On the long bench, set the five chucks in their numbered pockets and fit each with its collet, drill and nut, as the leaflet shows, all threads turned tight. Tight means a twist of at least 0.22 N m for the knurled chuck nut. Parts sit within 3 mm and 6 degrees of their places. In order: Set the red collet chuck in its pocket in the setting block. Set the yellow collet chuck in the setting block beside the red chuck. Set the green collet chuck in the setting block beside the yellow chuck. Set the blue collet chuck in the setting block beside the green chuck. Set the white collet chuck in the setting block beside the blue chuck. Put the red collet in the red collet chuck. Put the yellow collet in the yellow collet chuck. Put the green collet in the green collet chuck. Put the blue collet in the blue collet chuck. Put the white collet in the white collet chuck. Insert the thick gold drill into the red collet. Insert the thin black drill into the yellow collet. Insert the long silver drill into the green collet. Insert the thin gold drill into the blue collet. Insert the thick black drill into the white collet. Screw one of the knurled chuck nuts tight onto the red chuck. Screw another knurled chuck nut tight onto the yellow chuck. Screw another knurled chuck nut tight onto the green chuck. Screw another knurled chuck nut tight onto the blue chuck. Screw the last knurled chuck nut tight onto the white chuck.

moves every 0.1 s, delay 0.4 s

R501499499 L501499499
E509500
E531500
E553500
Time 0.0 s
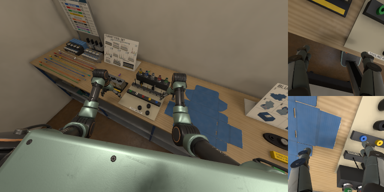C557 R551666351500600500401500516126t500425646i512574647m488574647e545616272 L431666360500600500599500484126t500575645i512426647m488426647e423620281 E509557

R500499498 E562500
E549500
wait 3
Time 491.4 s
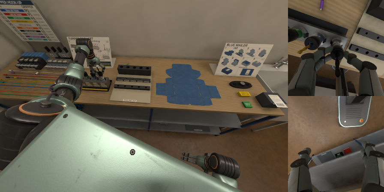C557 R575673246500600501409500542126t500425646i512574647m488574647e551618170 L405640400500600500598500519025t500527645i512484646m488483646e411590321 E524557

hold
hold
hold
hold
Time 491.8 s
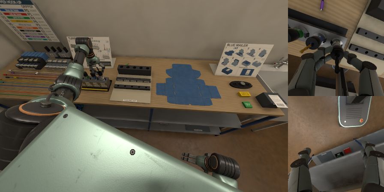C557 R575673245500600501409500542126t500425646i512574647m488574647e551618169 L406639400500600500598500519025t500526645i512484646m488483646e410589321 E524557

L500496499
L499496500501501500500
L499502500
L500509499
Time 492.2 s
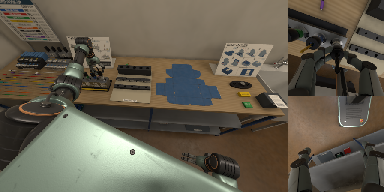C557 R575673245500600501409500542126t500425646i512574647m488574647e551618169 L405639400500600499598500519025t500526645i512484646m488483646e410589321 E524557

L501509498
L501505498
hold
hold
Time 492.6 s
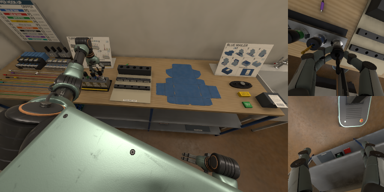C557 R575673245500600501409500542126t500425646i512574647m488574647e551618169 L405640400500600500598500518025t500526645i512484646m488483646e410589321 E524557

hold
L500499499500521500500
L500499500500543500500
L500499501500553500500
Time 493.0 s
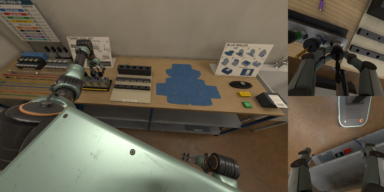C557 R575673245500600501409500542126t500425646i512574647m488574647e551618169 L405642400500600500598500518025t500526645i512484646m488483646e411590321 E524557

L500499501501553500500
L501499501501553500500
L501499501500553501500
L501499501500554501500
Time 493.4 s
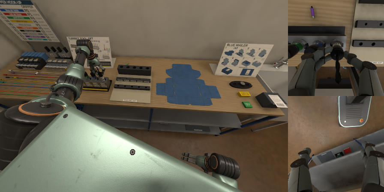C557 R575673245500600501409500542126t500425646i512574647m488574647e551618169 L405642401500600500598500479025t500526645i512484646m488483646e411590322 E524557

L501499501500554500500
L501499501501554500500
L501499501501554500500
L502499500500555500500
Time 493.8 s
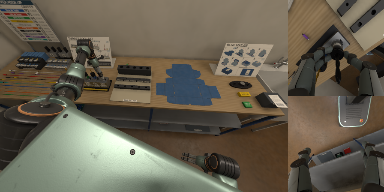C557 R575673246500600501409500542126t500425646i512574647m488574647e551618170 L405642401500600500556500417025t500526645i512484646m488483646e412589322 E524557

L502499500500554500500
L502499500500553500500
L502499500501553500500
L502499499501553500500
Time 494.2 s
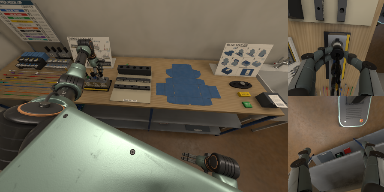C557 R575673246500600501409500542126t500425646i512574647m488574647e551618170 L406642402500600500482500402025t500526645i512484646m488484646e413589323 E524557

L502499498500554500500
L502500498500553500500
L502499499500553499500
L501499498500554499500
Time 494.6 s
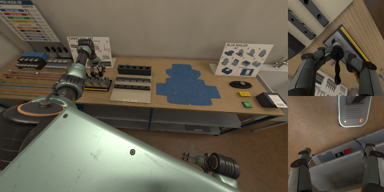C557 R575673246500600501409500542126t500425646i512574647m488574647e551618170 L407642402499600500418500442025t500526645i512484646m488483646e413590323 E524557

L501500498500554500500
L501500498501554500500
L500499498501554500500
L500500498500555500500
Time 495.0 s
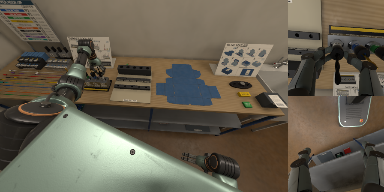C557 R575673246500600501409500542126t500425646i512574647m488574647e551618170 L407642401500600500401500515025t500526645i512484646m488483646e413590322 E524557

L500499498500550500500
L501499499500531500500
L501499499500512500500
hold
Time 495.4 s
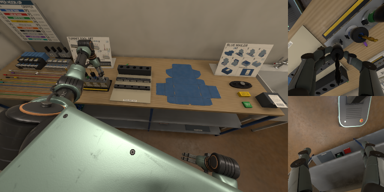C557 R575673246500600501409500542126t500425646i512574647m488574647e551618170 L407642400500600500441500581025t500526645i512484646m488483646e412591321 E524557

hold
Lt500481493i500514495m500515494
Lt500493499i500505499m500505499
Lt500501500i500499500m500499500
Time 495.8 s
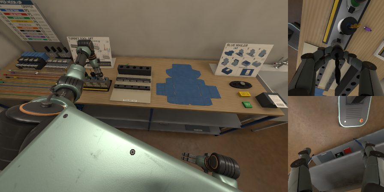C557 R576673246500600501409500542126t500425646i512574647m488574647e551618170 L406642400500600500475500597025t500526645i512484646m488483646e411591321 E524557

L501500499501496500500t500502500i500498500m500498500
L502500500501478500500t500503500i500497500m500497500
L502499501500459500500t500503500i500497500m500497500
L501498501500449500500t500503500
L500498500500447500500t500500499i500499499
L499499499500447500500t500497500
L499499499500447500500t500496500
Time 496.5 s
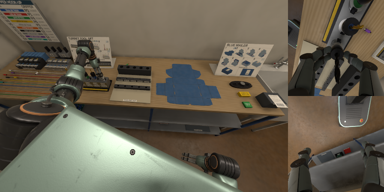C557 R576673246500600501409500542126t500425646i512574647m488574647e551618170 L407643400500600500463500593032t500529645i512480647m488480647e411591321 E524557

L499499498500447500500
L499498498500447500500
L500498498500447500500i500501500
L501498499501445500500
